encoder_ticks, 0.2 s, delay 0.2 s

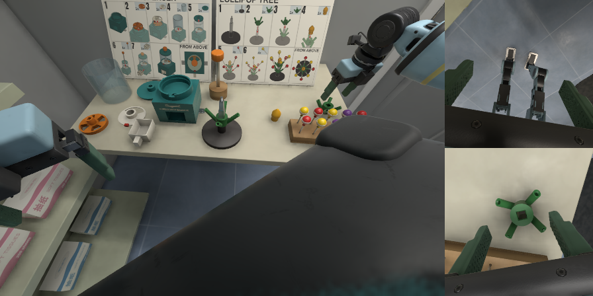R joints 148 100 -118 99 84 -88 16, 372 -623 80, 13 -2 -99, -29 -96 -1, 74. L joints 147 33 -97 122 -63 85 -94, 363 104 221, 0 0 -100, 0 -100 0, 110. Torso joints 419. Base. Camera 168 -39 455, 48 -31 -82, -54 -84 0
3730,3190,709,3171,3001,1052,2231,74,3717,2424,940,3435,1337,3016,978,110,419,0,0,2048

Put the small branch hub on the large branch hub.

3715,3190,697,3167,2996,1078,2224,61,3717,2423,939,3434,1337,3016,978,110,419,0,0,2048
